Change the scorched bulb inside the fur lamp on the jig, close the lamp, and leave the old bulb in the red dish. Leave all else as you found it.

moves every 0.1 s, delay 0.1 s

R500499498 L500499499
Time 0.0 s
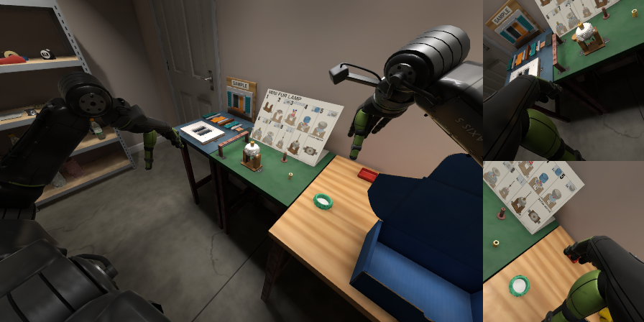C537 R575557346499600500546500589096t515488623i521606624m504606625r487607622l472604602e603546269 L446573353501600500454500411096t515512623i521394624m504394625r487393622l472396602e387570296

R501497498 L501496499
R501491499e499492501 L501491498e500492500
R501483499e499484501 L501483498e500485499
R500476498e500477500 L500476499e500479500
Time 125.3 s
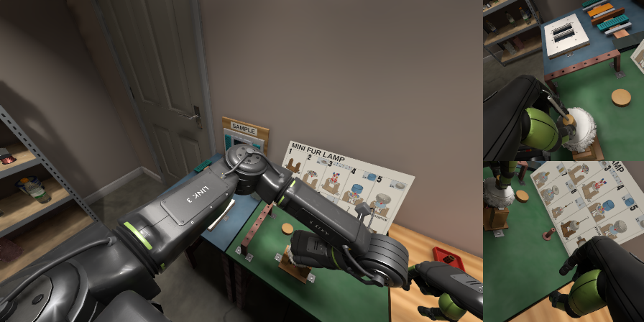C537 R597615280500600500492500600015t515526624i515568625m507544574r490540566l478539559e627564186 L546625309513596524587500450004t515466624i515439625m507455563r490457556l478458551e501560324

Re500499499 L498500502500538499500
L499500502500537499500
L499500502500536499500
L499500502500535500500
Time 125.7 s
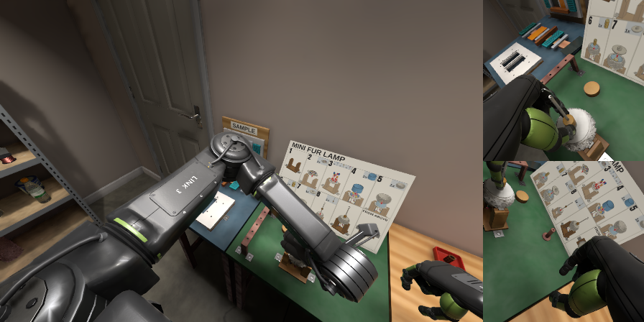C537 R597614280500600500492500600015t515526624i515568625m507544574r490540566l478539559e628563186 L546625309525596513545500411004t516466624i515439625m507455563r490457556l478458551e493555329

L499500502500534500500
L500500501500533499500
L500500501500530499500
L500500501500526500500
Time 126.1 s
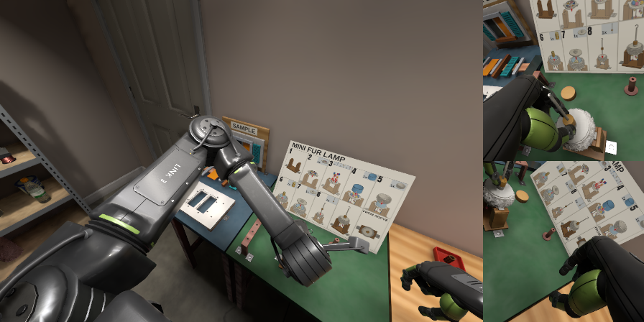C537 R597614280500600500492500600015t515526624i515568625m507544574r490540566l478539559e628563186 L546625310527596499495500400004t516466624i515439625m507455563r490457556l478458551e481548334

L500500501500519500500
L500500500499512499500
L500500500499506499500
hold
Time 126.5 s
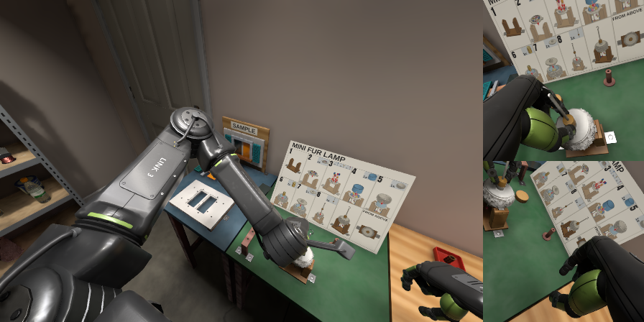C537 R597614280500600500492500600015t515526624i515568625m507544574r490540566l478539559e628563186 L546625309526596491465500406004t516466624i515439625m507455563r490457556l478458551e472545336

L499500500500500500500
hold
Lt501489497i502511497
Lt500496499i501504499
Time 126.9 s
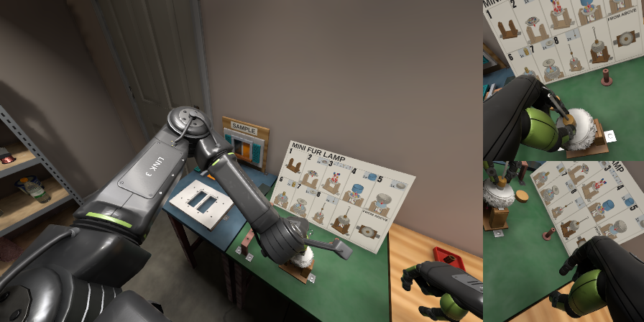C537 R597614280500600500492500600015t515526624i515568625m507544574r490540566l478539559e628563186 L546625310525596490463501407004t516466624i515439625m507455563r490457556l478458551e471545336

Lt500501500i500499500
Lt500503500i500497500
Lt500505500i499495500
Lt500511500i500490500m500502503r500500503l500501504
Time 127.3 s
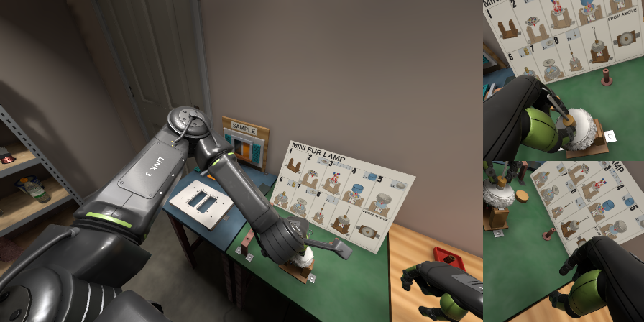C537 R597614280500600500492500600015t515526624i515568625m507544574r490540566l478539559e628563186 L546625309526596490463500407008t515468624i515437625m507455563r490457556l478458551e471545336

Lt500509500i500493500m500501503r500501503l500501503
Lt500506500i500496500m499501509r500502507l501502506
Lt500501500m499501507r500501504l501501502
Lm500500506r500501503l500500502
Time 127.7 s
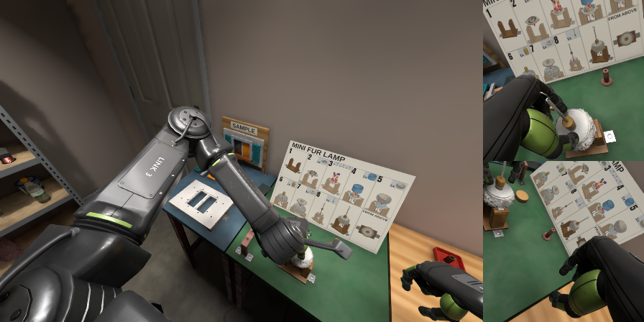C537 R597614280500600500492500600015t515526624i515568625m507544574r490540566l478539559e628563186 L546625309526596490463500407020t515478624i515429626m506457569r490459561l478460555e471545336

Lr500500502l500500502
L499498499m500500502
Lm500500502r500500502
L499498500r500500502l500500502
L499498500500499500500
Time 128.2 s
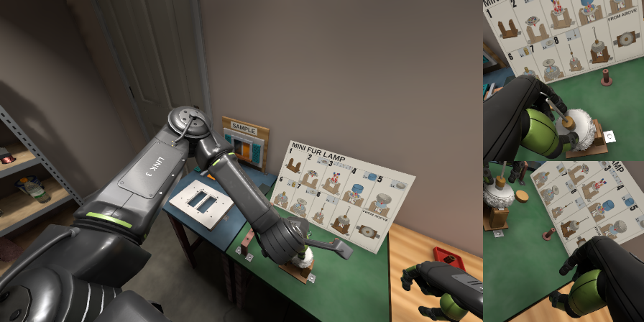C537 R597614280500600500492500600015t515526624i515568625m507544574r490540566l478539559e628563186 L546625309526596490463500407019t515477624i515429626m506457573r490459564l478460558e471545336

L499498499500496500500r500500502
L498498499500491500500l501501501
L498499499500483500500
L499500498500476500500
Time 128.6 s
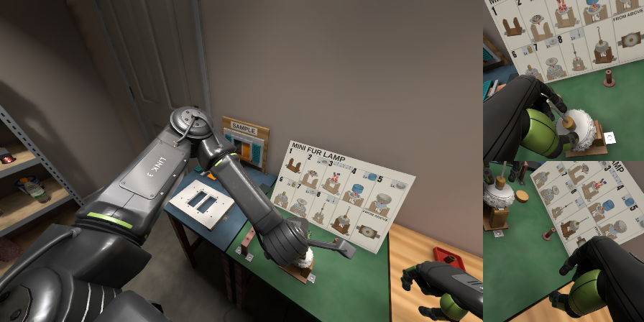C537 R597614280500600500492500600015t515526624i515568625m507544574r490540566l478539559e628563186 L546624309526596492470500405019t515477624i515429626m507457574r490459566l478461559e473545335

L499500497500470500500
L499499497500467500500
L498500497500465500500
L498500497500463500500e532507485
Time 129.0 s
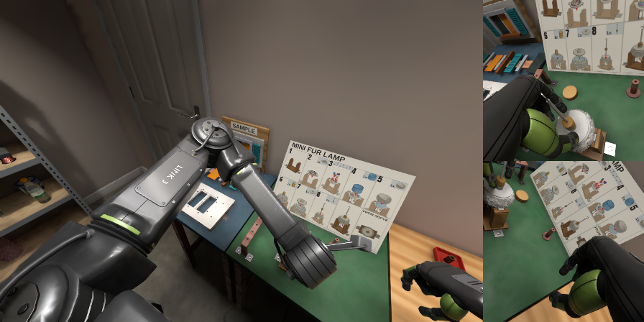C537 R597614280500600500492500600015t515526624i515568625m507544574r490540566l478539559e628563186 L546624309527596504512500401019t515477624i515429626m507457574r490459566l479461560e485550332

L499499497500461500500e530502484
Re500503499 L500499498500459500500e523523487
L500500498500457500500
L500499499500456500500e520512486
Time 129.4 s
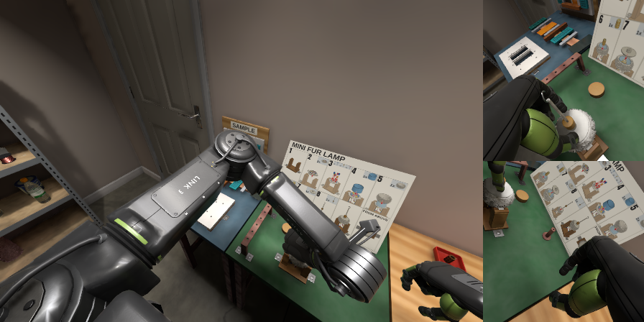C537 R597614280500600500492500600015t515526624i515568625m507544574r490540566l478539559e627563186 L546624309521596518566500425019t515477624i515429626m507457574r490459566l479461560e497556326

L501500499500454500500e519498486
L501499499500453499500e516498488
L501499499500453499500e509503492
L501499500500453499500
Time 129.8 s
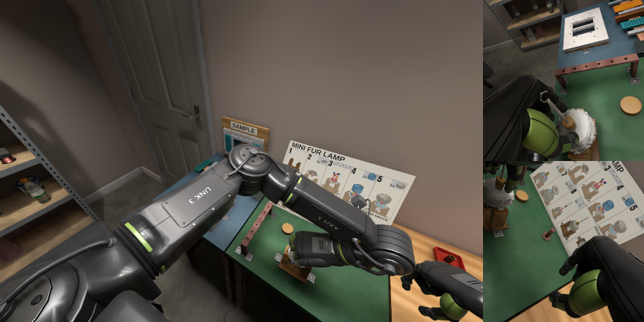C537 R597614280500600500492500600015t515526624i515568625m507544574r490540566l478539559e627564186 L546624309504596528599500485019t515477624i515429626m507457574r490459566l479461560e504559321

L501499501500452500500
L500500501499452500500
L500499502500452499500
L500499502500452499500
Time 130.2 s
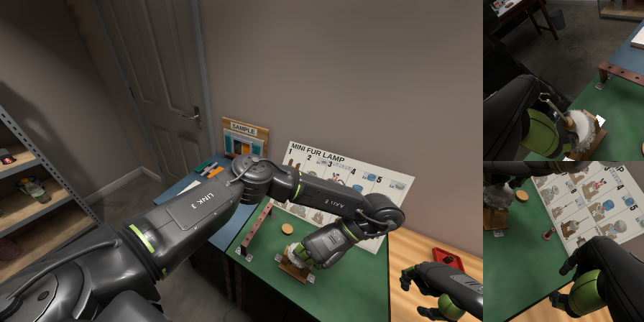C537 R596615280500600500492500600015t515526624i515568625m507544574r490540566l478539559e627564186 L546625309485596523584500555019t515477624i515429626m507457574r490459566l479461560e504565320

L499499502500452500500
L499499502500452500500
L499499503500452500500
L498499503500452500500e459502521
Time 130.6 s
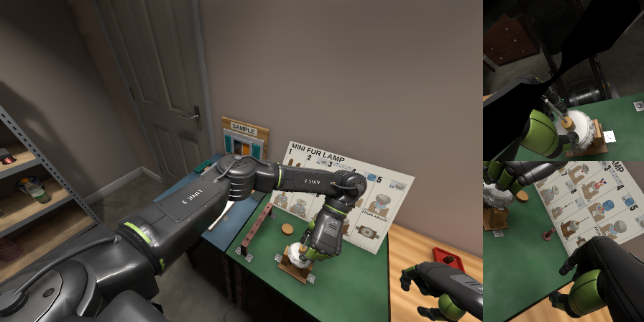C537 R596615280500600500492500600015t515526624i515568625m507544574r490540566l478539559e627564186 L546625309473596507525500597019t515477624i515429626m507457574r490459566l479461560e495569326

L498499503500453500500
L497498502500453500500
L497498501500455499500
L497499502501458499500
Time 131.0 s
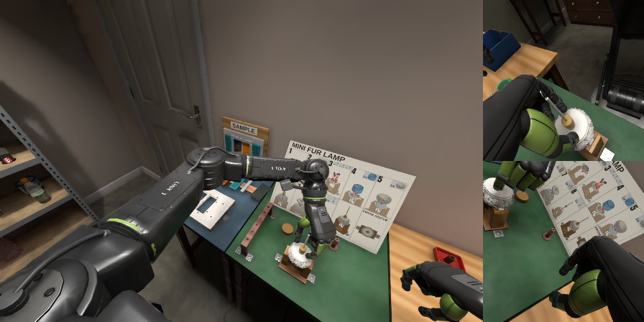C537 R597614280500600500492500600015t515526624i515568625m507544574r490540566l478539559e627563186 L546624309475596487455500589019t515477624i515429626m507457574r490459566l479461560e476569335

L497500501500462500500
L498499501500468499500
L498499500500478499500
L498499500500487500500
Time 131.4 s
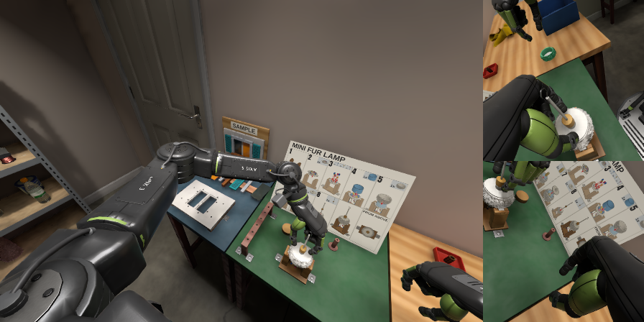C537 R597614280500600500492500600015t515526624i515568625m507544574r490540566l478539559e628563185 L546624310486596477414500550019t515477624i515429626m507457574r490459566l479461560e458567338

L499499500
L499499500500499500500
hold
hold
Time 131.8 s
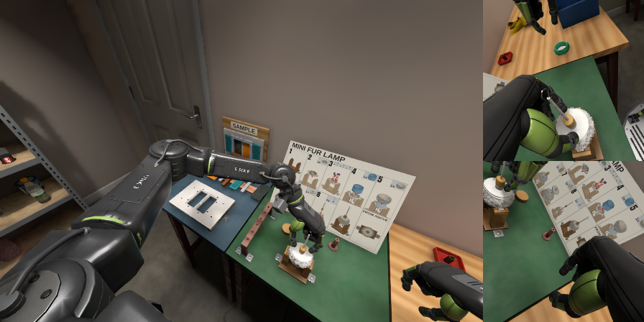C537 R597614280500600500492500600015t515526624i515568625m507544574r490540566l478539559e628563186 L546624310489596475408500540019t515477624i515429626m507457574r490459566l479461560e455566338

L499499498t500495500i500506500
hold
Lt500495500i500506500
Lt499495500i500506500
Li500506500
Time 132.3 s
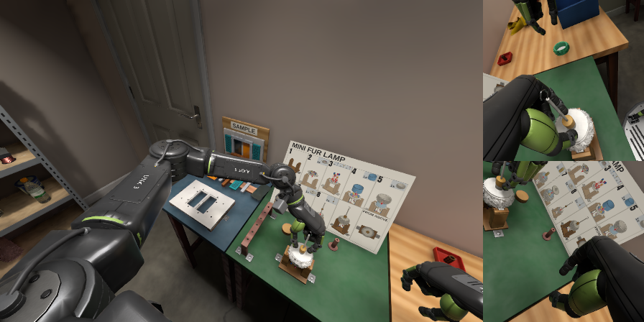C537 R597614280500600500492500600015t515526624i515568625m507544574r490540566l478539559e628563186 L546624309489596475408500540012t515473624i515434626m507457574r490459566l479461560e455566338

Lt500496500i501506500
L499500499t500495500i501507500
L499501499t500497500i500501500
L498501500500503499500t501495498i501507497r500500499l500500499
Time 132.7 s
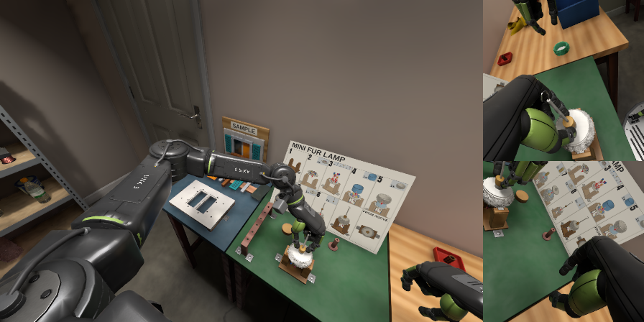C537 R597614280500600500492500600015t515526624i515568625m507544574r490540566l478539559e628563186 L547624309489596475408500540006t515469625i516439626m507457574r490459566l479461560e456566338

L498501499500507499500t501489496i502512495m500500497r500500497l500500498
L499501499500515500500t502486495i503516494l501500497
L500500499500522501500t501486496m500500497r500500497
L500500498500528500500m500500497r500500497l501499497
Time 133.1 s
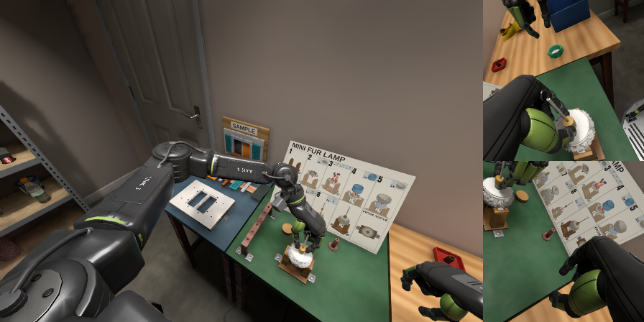C537 R597614280500600500492500600015t515526624i515568625m507544574r490540566l478539559e628563186 L547625309487596476414501551004t515468624i516440625m507457572r490459564l479461558e458567338

L499500497500533500500m500500497
L499500497500537500500m500500497r499500497l500500498
L499500497500539500500m500500497r499500497l500500498
L499500497501540500500
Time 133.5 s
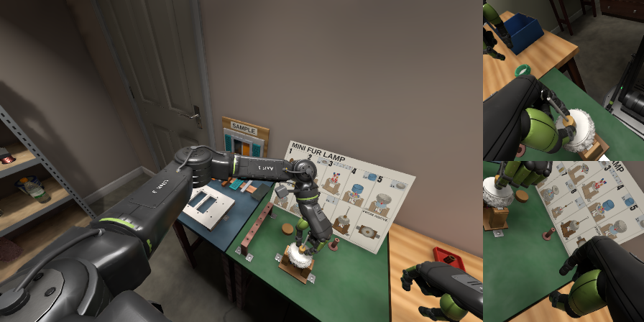C537 R597614280500600500492500600015t515526624i515568625m507544574r490540566l478539559e628563186 L547625309477596485447501585004t515467624i517440625m507456569r490460561l479461555e473569335

L499500497501541500500m500500497r500499497l500499498
L498500497501541500500
L498500497501541500500m500500497l500499498
L497500497501542500500
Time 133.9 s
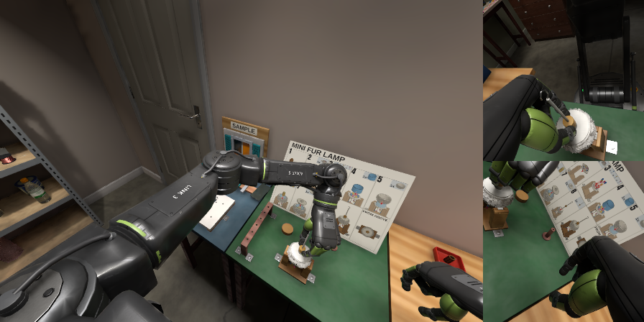C537 R597614280500600500492500600015t515526624i515568625m507544574r490540566l478539559e627563186 L547625309473596501506500600004t515468624i517440625m507456565r490459558l479460553e490568329

L497500497501542500500m500499498r500499499l500499499
L497500498501541500500
L497500498501541500500
L497500498501541500500r500499499
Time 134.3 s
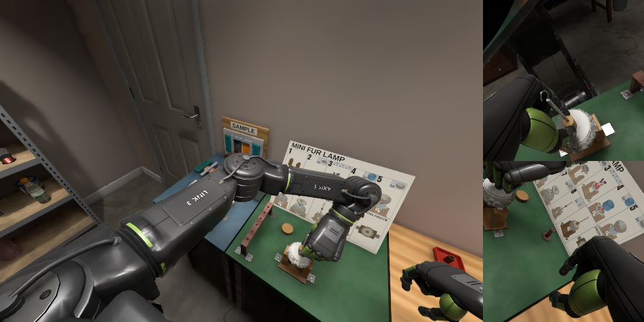C537 R597614280500600500492500600015t515526624i515568625m507544574r490540566l478539559e627563186 L546625309479596517563500577005t515468624i517441625m507456563r490458557l478459551e502566322

L497500498501541500500
L497499499500541500500
L497499499500541500500
L497500499500541500500e498495502
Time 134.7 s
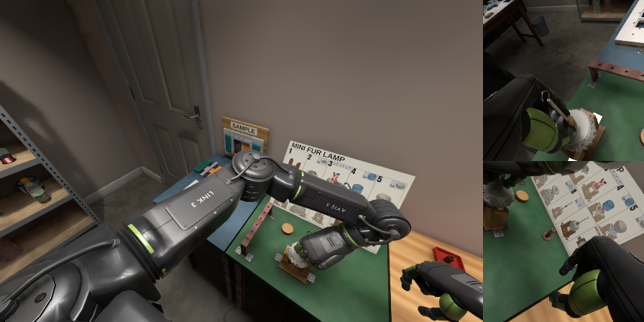C537 R597614280500600500492500600015t515526624i515568625m507544574r490540566l478539559e627564186 L546625309494596527597500525005t515468624i517440625m507455563r490457556l478459551e505561320

L497500500500541500500e494498505
L496500500500540500500e491502507
L497500501501540500500e488502509
L497500501500539500500e484507511
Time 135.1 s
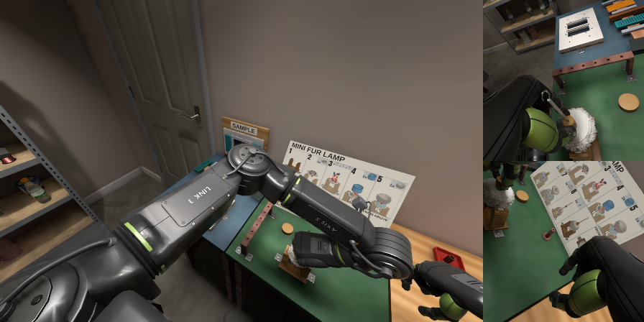C537 R597614280500600500492500600015t515526624i515568625m507544574r490540566l478539559e628564186 L546625309510596526593500464005t516468624i517440625m507455563r490457556l478459551e503560323

L498499501500538500500
L498499501500538500500
L498499501501537500500
L499499501500536499500
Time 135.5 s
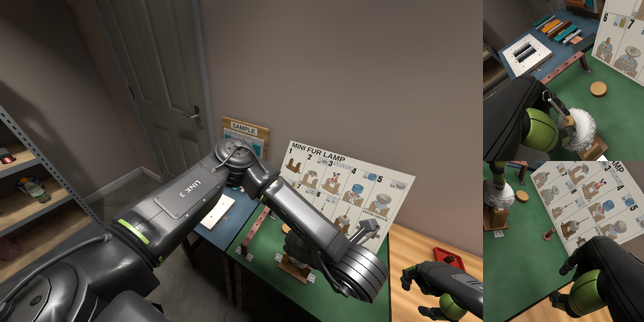C537 R597614280500600500492500600015t515526624i515568625m507544574r490540566l478539559e628564186 L546625309523596516557500418005t515468624i517440625m507455563r490457556l478459551e495558328

L499499501500535500500
L499500502500533500500
L499500502500532500500
L499499501500530500500
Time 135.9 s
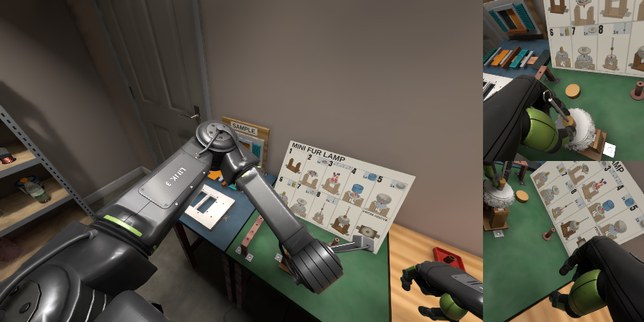C537 R597614280500600500492500600015t515526624i515568625m507544574r490540566l478539559e628563186 L546625309528596502507500400005t515468624i517440625m507455563r490457556l478459551e484550333

L500499501500526499500e475487506
L500499501500519499500
L499499500500512500500
L499500500500505500500t502486496
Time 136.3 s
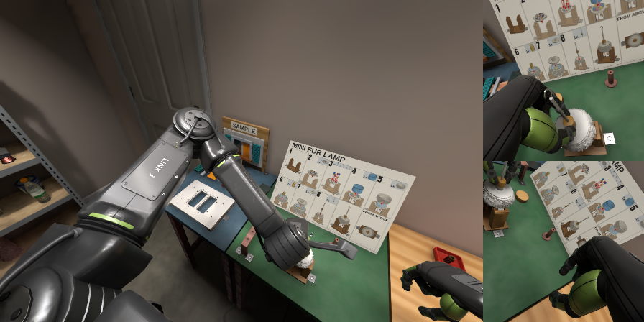C537 R597614280500600500492500600015t515526624i515568625m507544574r490540566l478539559e628563186 L546625309526596491469500405005t515468624i517440625m507455563r490457556l478459551e474545335

hold
hold
L499499499t502490497i501511497
Lt500496499i500504499
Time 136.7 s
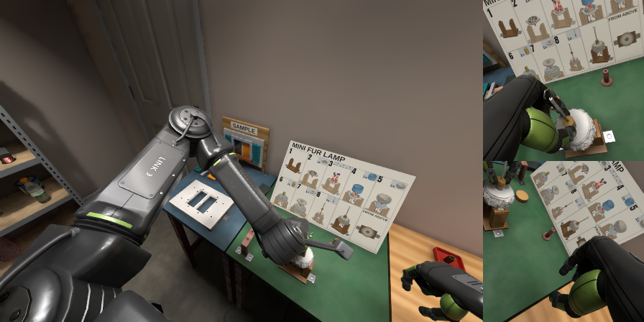C537 R597614280500600500492500600015t515526624i515568625m507544574r490540566l478539559e628563186 L546625309526596490464500407005t515468624i517440625m507455563r490457556l478459551e472544336

Lt500501500i500499500
Lt500503500i500497500
Lt500505500i500495500
Lt500510500i499490499m500499503r500500503l500501502
